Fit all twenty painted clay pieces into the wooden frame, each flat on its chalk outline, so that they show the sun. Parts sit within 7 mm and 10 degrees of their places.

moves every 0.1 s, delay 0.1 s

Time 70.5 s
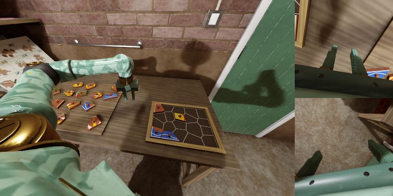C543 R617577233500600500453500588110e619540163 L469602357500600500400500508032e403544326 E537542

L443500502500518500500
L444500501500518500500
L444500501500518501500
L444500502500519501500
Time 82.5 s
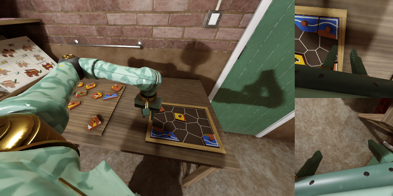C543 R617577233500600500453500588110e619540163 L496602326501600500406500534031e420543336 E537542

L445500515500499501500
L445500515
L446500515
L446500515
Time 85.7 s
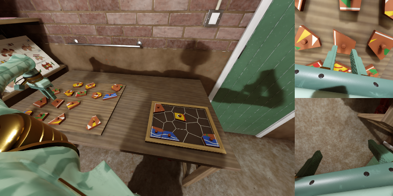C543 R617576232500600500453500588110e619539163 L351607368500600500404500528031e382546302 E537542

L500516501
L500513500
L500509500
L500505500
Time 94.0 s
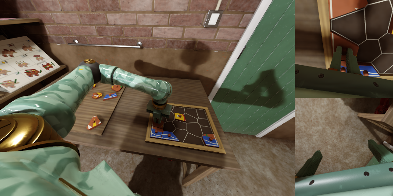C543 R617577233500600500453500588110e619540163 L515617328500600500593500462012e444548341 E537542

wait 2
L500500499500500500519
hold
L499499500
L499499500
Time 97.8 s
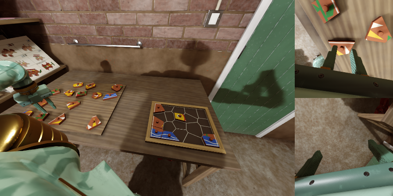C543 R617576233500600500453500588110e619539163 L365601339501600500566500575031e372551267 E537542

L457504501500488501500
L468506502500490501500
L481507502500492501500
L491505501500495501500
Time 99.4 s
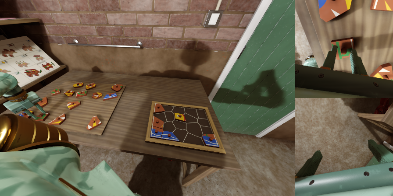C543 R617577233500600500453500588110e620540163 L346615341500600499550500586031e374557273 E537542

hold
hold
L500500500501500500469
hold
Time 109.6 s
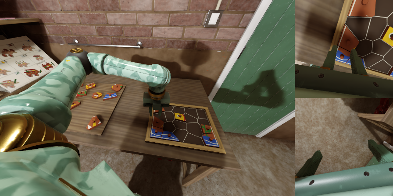C543 R617576233500600500453500588110e619539163 L505601329501600500600499499031e432538339 E537542

L444500507500487501500
L444501507500487501500
L445501507499487501500
L445500508499488501500
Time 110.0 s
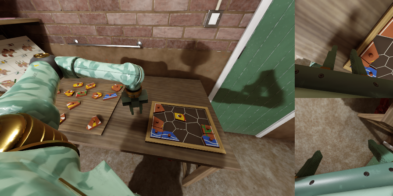C543 R617576233500600500453500588110e619539163 L481601333501600500598499518031e408540330 E537542

L445500508500488501500
L445501507500487501500
L445501506500487501500
L444500504500487501500
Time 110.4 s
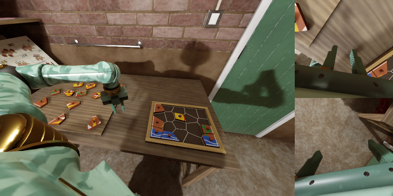C543 R617576233500600500453500588110e619539163 L458601336500600500593500536031e389543312 E537542

L444500501500487501500
L444500498500487500500e472511449
L444500497500487500500
L444501496500488501500
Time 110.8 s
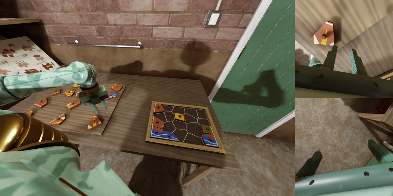C543 R617577233500600500453500588110e620540163 L435602336501600500584499554031e377548291 E537542

L444501496500488501500
L444500497500487501500e492507459
L444500497500487501500e495509463
L445500496500487500500e497505467
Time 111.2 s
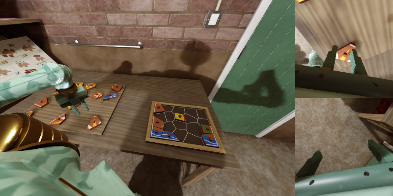C543 R617577233500600500453500588110e619540163 L410601335500600500573500568031e373550272 E537542

L445500496500487501500e499504474
L444501496500487501500e500505478
L447502497500487501500e501505484
L453503497500488501500
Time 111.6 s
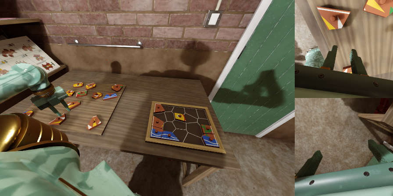C543 R617576233500600500453500588110e619539163 L387601334501600500558500581031e372552262 E537542

L462505498500489501500
L474506499500490501500
L486506499500494501500
L495503500500497500500
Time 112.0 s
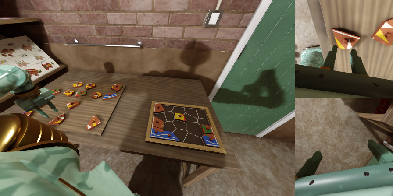C543 R617576232500600500453500588110e619539163 L375603333500600500547500588031e372553260 E537542

L499501500
hold
hold
L499507502
L498515505e502513504
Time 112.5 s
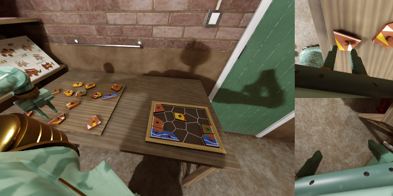C543 R617576232500600500453500588110e619539163 L375604333500600500546500589031e372553260 E537542

Re499498498 L499519504
L500519502
L500515500
L500511500
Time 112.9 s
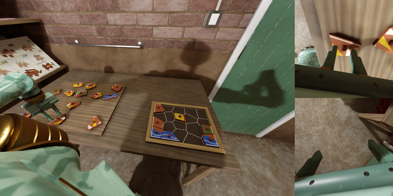C542 R617577233500600500453500588110e620540163 L375614335500600500546500589031e374559262 E537542

L500506500e501506499
L500503500e501505499
L500501500e501503500
hold
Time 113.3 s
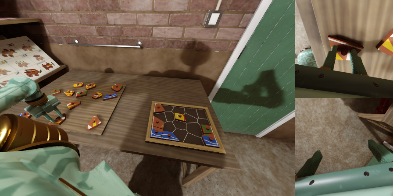C543 R617576233500600500453500588110e619540163 L375615335500600500546500589031e374560262 E537542

hold
L499500499500500500469
hold
hold
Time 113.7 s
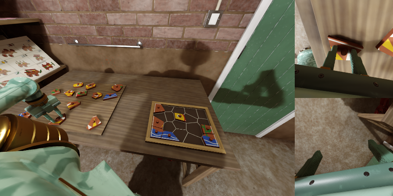C543 R617576233500600500453500588110e620540163 L374615335500600500546500589013e374560261 E537542

hold
L500499500
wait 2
L500490500
L503481500500501500500
L514475502500503500500
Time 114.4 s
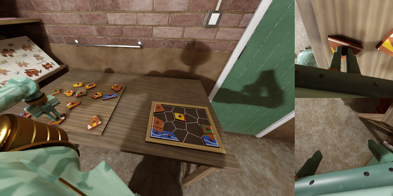C543 R617576233500600500453500588110e620540163 L375613335500600500546500589012e373558261 E537542

L526474504500505500500e497485505
L539481506500507500500e498489510
L549490507500509500500e499492516
L553496508499510500500e500494523
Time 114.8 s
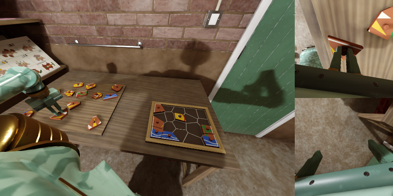C543 R617577233500600500453500588110e620540163 L388604337499600500553500585012e372552266 E537542

L554498508499511499500e501494527
L554499508500511499500e503494531
L554500508500510499500e505496534
L554500508500510500500
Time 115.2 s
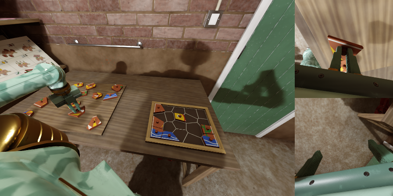C543 R617577233500600500453500588110e620540163 L411604340499600500566501575012e374550280 E537542

L554499508500510500500
L553499508500510499500
L553499508500511499500
L553499509500511499500
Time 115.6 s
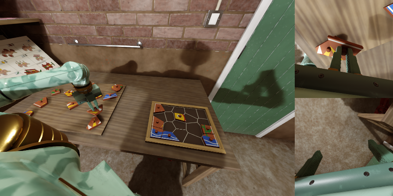C543 R617576233500600500453500588110e620540163 L435604343499600500577501564012e380546299 E537542

L553499509500510500500
L553499509501510500500
L554499508501510499500
L554499508500510499500
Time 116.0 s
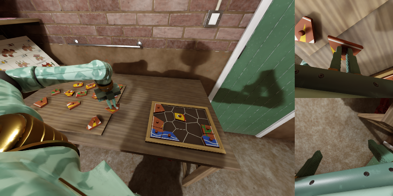C543 R617577233500600500453500588110e620540163 L458604346499600500586501551012e394542318 E537542

L553499509500510499500e542490536
L553499509501510499500
L553498509501511499500
L553499509501511500500
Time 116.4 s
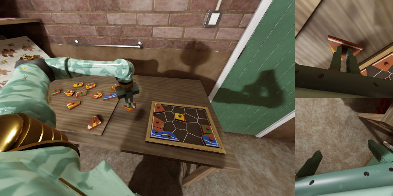C543 R617577233500600500453500588110e620540163 L482604349499600500593501537012e414539333 E537542

L554499510501510500500
L553499509500510499500
L553498509500510499500
L553499509501510499500
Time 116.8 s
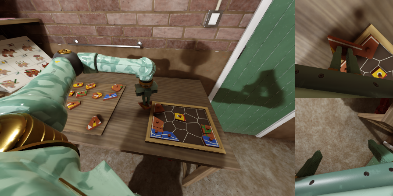C543 R617577233500600500453500588110e619540163 L505604352499600499598501522012e437538340 E537542

L552500509501510499500
L547503509501511499500
L540506508501511499500
L530510507501510499500
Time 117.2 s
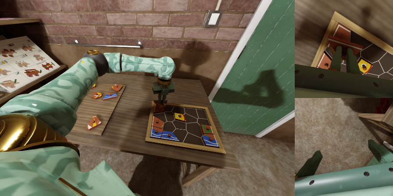C543 R617577233500600500453500588110e619540163 L527605355499600499600501506012e458541341 E537542

L520512505501510499500
L511512504501508499500
L504510503501506500500
L500506501e501501499
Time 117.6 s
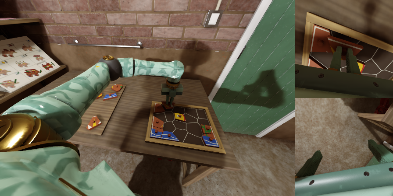C543 R617577233500600500453500588110e619540163 L535611357500600500600500493012e465545340 E537542

L499503501e500498500
hold
hold
hold
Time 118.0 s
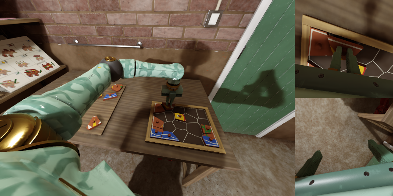C543 R617577233500600500453500588110e619540163 L535612357499600500600501491012e465545340 E537542

hold
hold
L499501500
L498502499
L498502499
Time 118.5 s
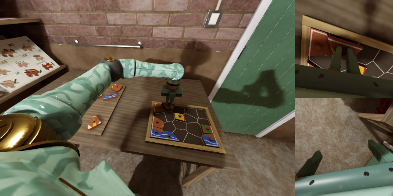C543 R617577233500600500453500588110e619540163 L535613357499600500600501491012e465545340 E537542

L498502500
L499504500
L499505500
L499505500
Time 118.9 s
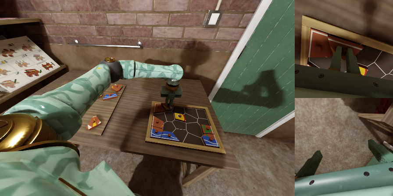C543 R617577233500600500453500588110e619540163 L534615357499600500600501491012e464546340 E537542

L499504500
L499504501
L499503501
L499502500
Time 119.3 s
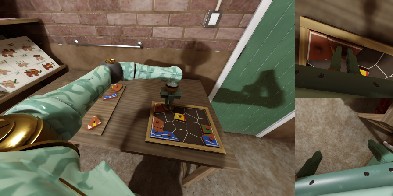C543 R617576233500600500453500588110e619540163 L534617357499600500600501491012e464547340 E537542

L499502500
L499502500
L500502500
L500499500
hold
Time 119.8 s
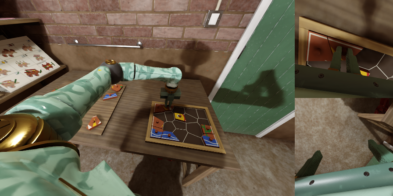C543 R617576233500600500453500588110e620540163 L534617358500600500600500491012e465548340 E537542

hold
hold
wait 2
L499500499500500500519
hold
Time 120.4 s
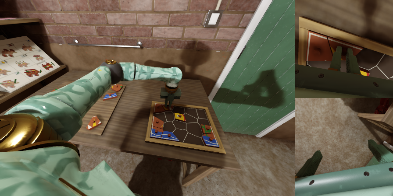C543 R617576233500600500453500588110e619540163 L534617358499600500600501491012e464548340 E537542

hold
L500499500
hold
L500493500
L499484500
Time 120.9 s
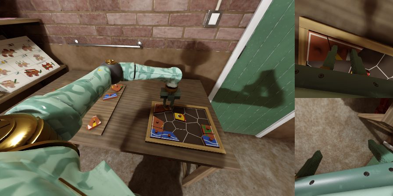C543 R617577233500600500453500588110e619540163 L534617357499600500600501491031e464548340 E537542

L494475501
L486469502500499499500
L474472506500497499500
L461480509500496500500
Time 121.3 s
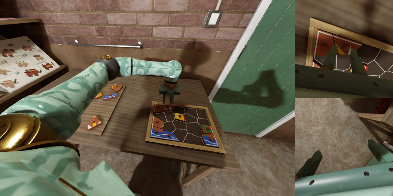C543 R617577233500600500453500588110e619540163 L529606359500600501600500492031e457541341 E537542

L453489511499495500500
L451495512499495500500
L450499513499495501500
L450500513500495501500e460498493
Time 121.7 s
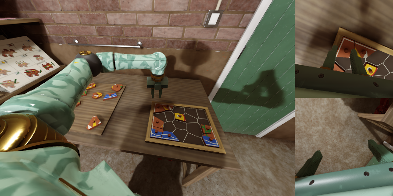C543 R617576233500600500453500588110e619540163 L510602364501600500600499500031e438540341 E537542

L450501512500496500500e460499491
L450500512500496500500e462500489
L450500512500495501500
L451499512500495500500
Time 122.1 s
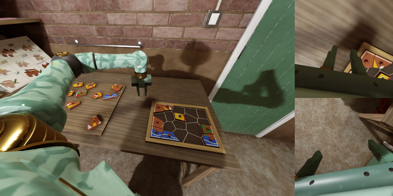C543 R617577233500600500453500588110e619540163 L488602370500600500600500506031e421540336 E537542

L451500512500495500500
L451500513500495500500
L451500512500495501500
L450500512500495501500
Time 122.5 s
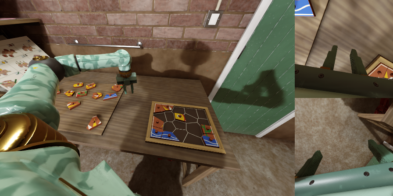C543 R617577233500600500453500588110e620540163 L467602376501600500599499514031e408542329 E537542

L450500512500496500500
L451500513500496500500
L455502512500495500500
L460503510500495501500
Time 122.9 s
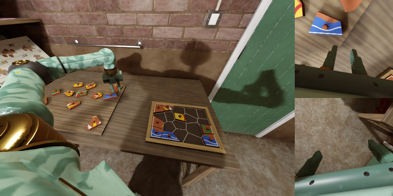C543 R617577233500600500453500588110e620540163 L446603382501600500598500521031e400542324 E537542

L470505507501496501500
L481506504501497500500
L491505502500498500500
L497502501
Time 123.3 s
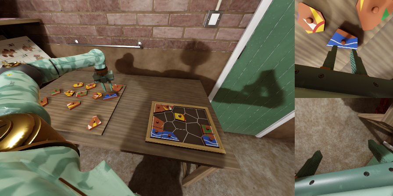C543 R617577233500600500453500588110e620540163 L434605385500600500597500526031e398543322 E537542

hold
hold
hold
L501507501
L502515502
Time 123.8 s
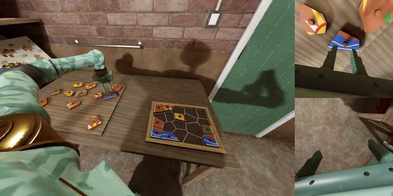C543 R617577233500600500453500588110e620540163 L434606385500600500596500526031e398543322 E537542

L502518502
L501517501
L500514500
L500510499
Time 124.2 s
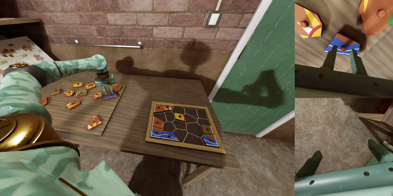C543 R617577233500600500453500588110e620540163 L435614386500600500596500526031e400545323 E537542

L500506499
L499503500
L499501500
hold
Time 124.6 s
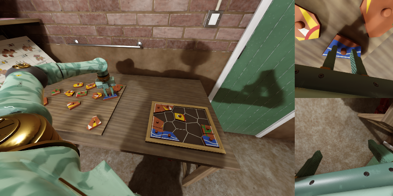C543 R617577233500600500453500588110e620540163 L435616386500600500596500526031e400545323 E537542

hold
L500500500500500500469
hold
hold
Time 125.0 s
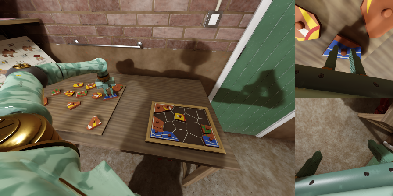C543 R617577233500600500453500588110e620540163 L435616386500600500596500526013e400545323 E537542

L500499499
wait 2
L500490500
L502481498
L511475492500501500500
